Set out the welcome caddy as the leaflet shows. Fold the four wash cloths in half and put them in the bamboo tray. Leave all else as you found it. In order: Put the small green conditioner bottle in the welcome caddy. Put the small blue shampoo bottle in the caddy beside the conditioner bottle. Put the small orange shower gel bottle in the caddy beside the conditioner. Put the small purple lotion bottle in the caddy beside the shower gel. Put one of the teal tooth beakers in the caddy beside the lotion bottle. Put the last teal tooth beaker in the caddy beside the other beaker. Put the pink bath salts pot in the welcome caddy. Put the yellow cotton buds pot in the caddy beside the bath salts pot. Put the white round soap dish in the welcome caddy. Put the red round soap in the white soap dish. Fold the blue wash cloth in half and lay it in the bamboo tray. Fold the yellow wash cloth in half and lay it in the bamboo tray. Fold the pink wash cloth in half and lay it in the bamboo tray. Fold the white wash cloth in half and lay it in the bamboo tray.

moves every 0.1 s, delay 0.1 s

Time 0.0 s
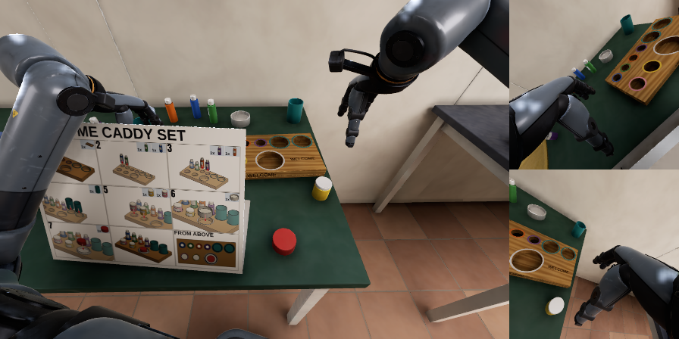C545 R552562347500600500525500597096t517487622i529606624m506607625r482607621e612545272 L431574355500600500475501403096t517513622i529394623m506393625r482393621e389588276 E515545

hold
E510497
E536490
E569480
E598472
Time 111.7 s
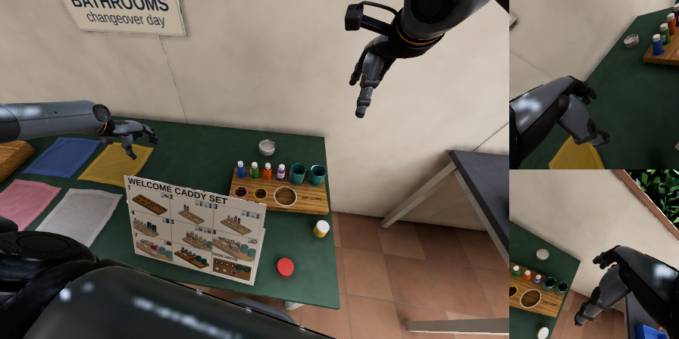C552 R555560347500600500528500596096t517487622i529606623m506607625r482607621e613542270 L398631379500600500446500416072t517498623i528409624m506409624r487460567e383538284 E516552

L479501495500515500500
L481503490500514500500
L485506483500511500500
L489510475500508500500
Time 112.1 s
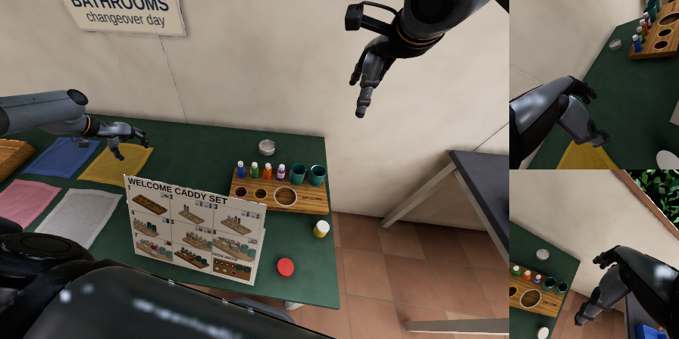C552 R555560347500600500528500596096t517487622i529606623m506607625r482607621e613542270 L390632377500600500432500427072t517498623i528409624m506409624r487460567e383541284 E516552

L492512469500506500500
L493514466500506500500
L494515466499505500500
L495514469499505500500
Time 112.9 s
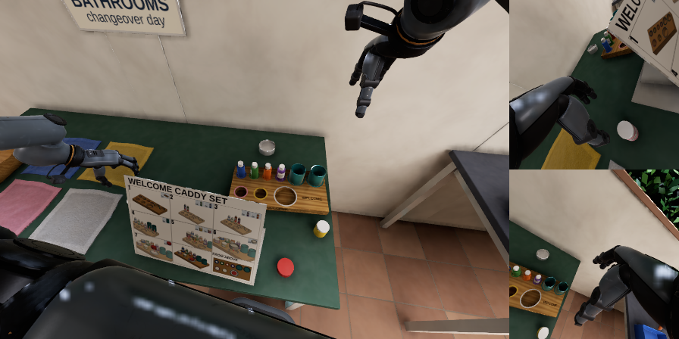C552 R555560347500600500528500596096t517487622i529606623m506607625r482607621e613542270 L385642354500600500421500438072t517498623i528409624m506409624r487460567e382535279 E516552

L498511488500502500500e496508493
L497514487500502500500
L498514491
L500513495
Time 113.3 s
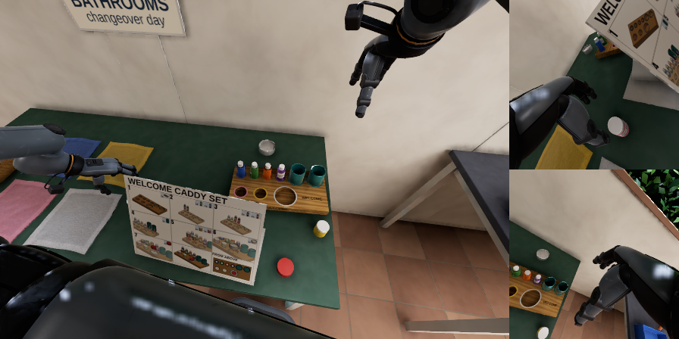C552 R555560347500600500528500596096t517487622i529606623m506607625r482607621e613542271 L384647350500600500420500440072t517498623i528409624m506409624r487460567e381538277 E516552

L500513497
L500510499e497511496
L500505499
hold
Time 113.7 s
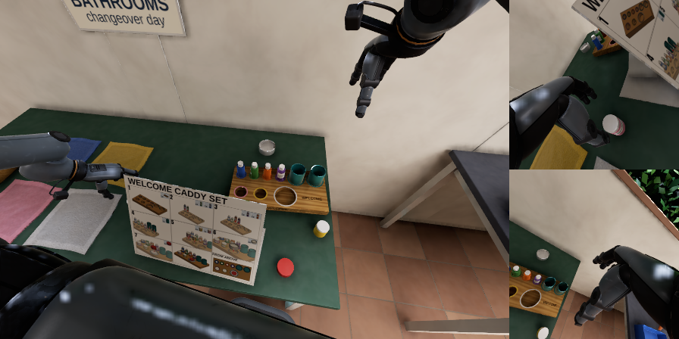C552 R555560347500600500528500596096t517487622i529606623m506607625r482607621e613542270 L384652348500600500420500440072t517498623i528409624m506409624r487460567e379543276 E516552

hold
hold
L500505501t500499500i500501500m500501500
L500511501t500498500i500502500
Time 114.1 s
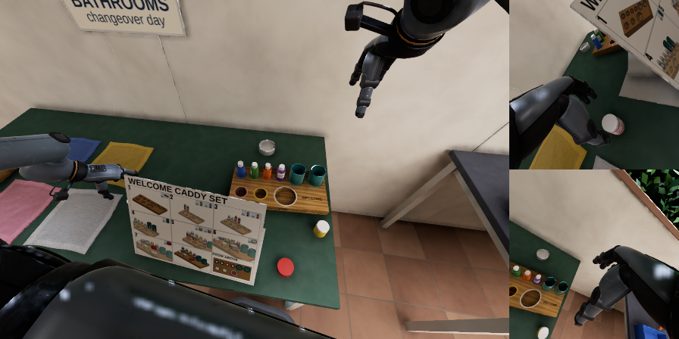C552 R555560347500600500528500596096t517487622i529606623m506607625r482607621e613543270 L384652348500600500420500440072t517498623i528409624m506409624r487460567e379543276 E516552

L500518500m500502500e496522496
Re500499500 L499522500t500498500i500502500e497528493
L499524500e498530493
L499523501500500500500t500498500i500502500e500528497
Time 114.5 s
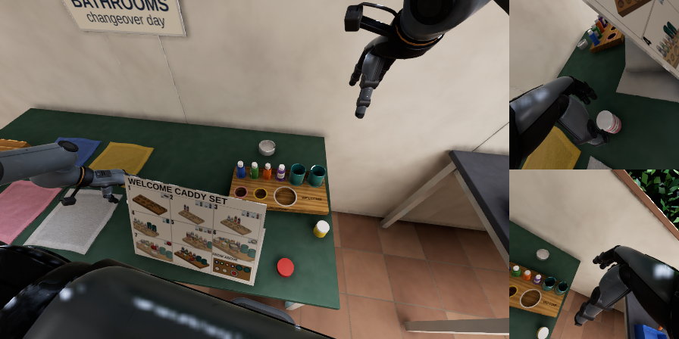C552 R555560347500600500528500596096t517487622i529606623m506607625r482607621e613542270 L384660349500600500420500440068t517496623i527411624m506411624r487460567e378551274 E516552

L500523501m500501500e502526500
L500523501m500502500e503525501
L500519500500500500500
L500514500m500501500
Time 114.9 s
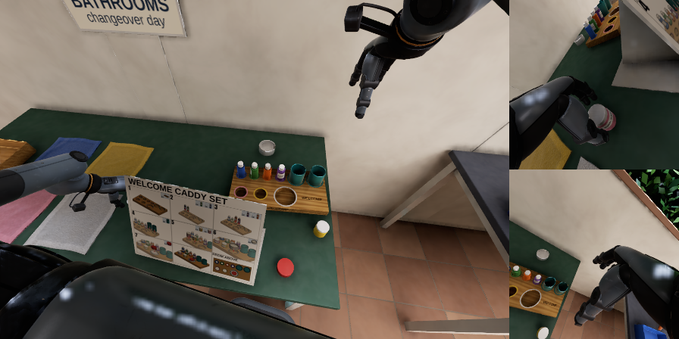C552 R555560347500600500528500596096t517487622i529606623m506607625r482607621e613542270 L384671349500600499420500440065t517494623i527413624m506412624r487460567e379565273 E516552

L500507500
hold
hold
Lt499496500i500505500m500503500
Lt499490500i499510500m500508500
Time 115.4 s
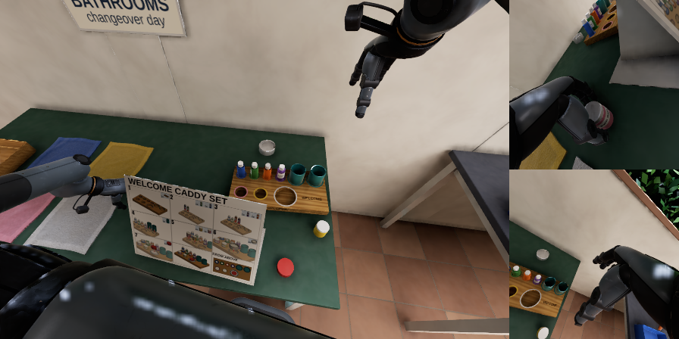C552 R555560347500600500528500596096t517487622i529606623m506607625r482607621e613542270 L384673349500600500420500440065t517494623i527413624m506413624r487460567e380567274 E516552

Lt500487500i499513500m500512500
Lt500488500i499512500m500512500
Lt500490500i500504500m500510500
Lt500504500m500505500
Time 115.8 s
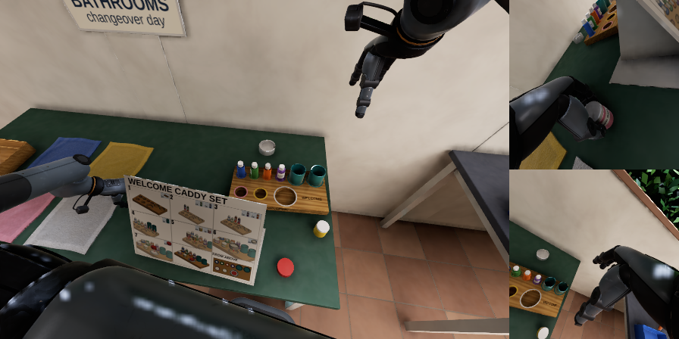C552 R555560347500600500528500596096t517487622i529606623m506607625r482607621e613542270 L384673349500600500420500440041t517482623i526426624m506424625r487460567e380567274 E516552

Lt501501500i500501500m500500499
Lt501495499i500504500m500501499r500500498
Lt501491499i500504500m500503499r500500497
Lt500491499i500504500r500500497
